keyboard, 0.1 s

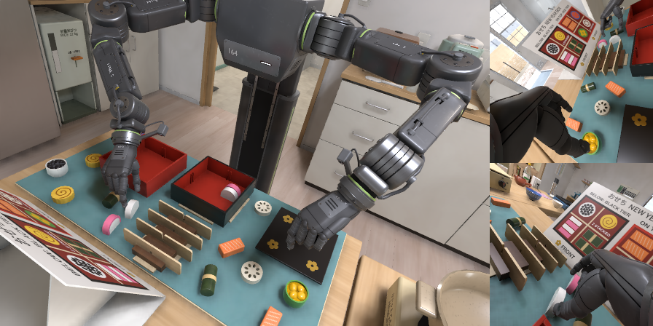R -187 494 491, 18 96 -20, -13 -18 -98, 35, tips 13 7 105, 13 72 106, 5 37 62, -8 34 55, -18 33 50. L 184 403 340, 3 100 3, 91 -4 42, 36, tips 12 -6 105, 12 -72 106, 5 -37 63, -8 -34 55, -18 -33 50. Base. Camera 1281, 10 59 80, 99 -17 0

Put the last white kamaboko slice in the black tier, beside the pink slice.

L> f1 s2 q1
